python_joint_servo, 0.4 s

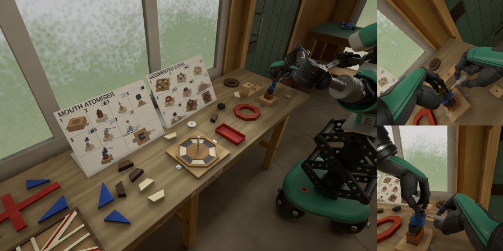R joints 80 44 -83 132 1 -57 118, 495 64 135, 34 70 -63, 91 -6 41, 2, tips 16 34 124, 16 57 125, 7 45 63, -10 42 56, -22 41 51. L joints 143 55 -118 128 76 -63 65, 495 128 161, 1 0 -100, -98 19 -1, 6, tips 22 -37 123, 26 -59 125, 4 -57 125, -10 -43 56, -22 -42 51. Torso joints 156. Base. Camera -31 1365 789, 56 -54 -63, -69 -72 1
right.servo_j([1.393, 0.760, -1.454, 2.307, 0.014, -1.000, 2.053])
right.gripper.move(0.002)
right.move_thumb(0.016, 0.034, 0.124)
right.move_index(0.016, 0.057, 0.125)
right.move_middle(0.007, 0.045, 0.063)
right.move_ring(-0.010, 0.042, 0.056)
right.move_little(-0.022, 0.041, 0.051)
left.servo_j([2.496, 0.966, -2.054, 2.227, 1.330, -1.098, 1.142])
left.gripper.move(0.006)
left.move_thumb(0.022, -0.037, 0.123)
left.move_index(0.026, -0.059, 0.125)
left.move_middle(0.004, -0.057, 0.125)
left.move_ring(-0.010, -0.043, 0.056)
left.move_little(-0.022, -0.042, 0.051)
torso.move(0.156)
base.move(0.000, 0.000, 0.000)

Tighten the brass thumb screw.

right.servo_j([1.392, 0.759, -1.454, 2.305, 0.014, -0.999, 2.053])
right.gripper.move(0.000)
right.move_thumb(0.016, 0.040, 0.123)
right.move_index(0.017, 0.053, 0.124)
right.move_ring(-0.010, 0.043, 0.056)
right.move_little(-0.021, 0.041, 0.052)
left.servo_j([2.506, 0.963, -2.035, 2.212, 1.377, -1.110, 1.108])
left.gripper.move(0.000)
left.move_thumb(0.016, -0.049, 0.118)
left.move_index(0.024, -0.051, 0.122)
left.move_middle(0.005, -0.050, 0.122)
left.move_ring(-0.010, -0.043, 0.055)
left.move_little(-0.021, -0.041, 0.051)
